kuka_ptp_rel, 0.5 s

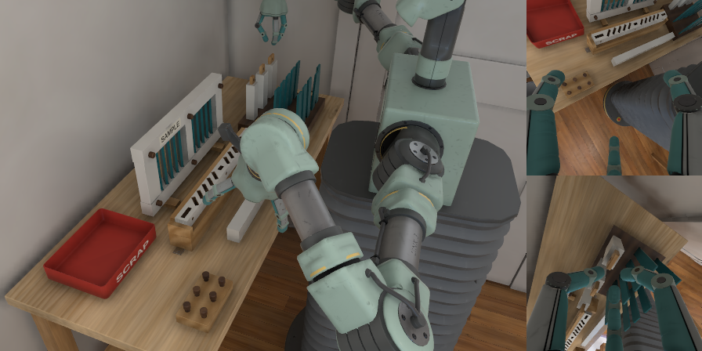R joints 118 59 -119 51 -116 118 -45, 503 -595 215, 0 0 -100, -100 10 0, 25, tips 0 -24 145, 16 9 144, -16 9 144. L joints 110 91 -72 131 -87 102 -73, 309 309 293, 27 -49 -83, -8 -87 49, 142, tips 0 82 147, 71 -41 147, -71 -41 147. Torso joints 342. Base. Camera 124 945 847, 20 -76 -61, -96 -27 2

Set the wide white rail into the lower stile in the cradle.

R: PTP_REL {A1 0.13, A2 0.09, A3 0.01, A4 0.37, A5 -0.06, A6 0.05, A7 0.26}
R: GRIP(31.9)
R: SET_thumb({thumb_x 0.0, thumb_y 2.0, thumb_z -0.1})
R: SET_index({index_x 0.0, index_y -0.4, index_z 0.1})
R: SET_middle({middle_x 0.0, middle_y -0.4, middle_z 0.1})
L: PTP_REL {A1 0.09, A2 -0.05, A3 0.10, A4 -0.13, A5 0.00, A6 0.22, A7 -0.09}
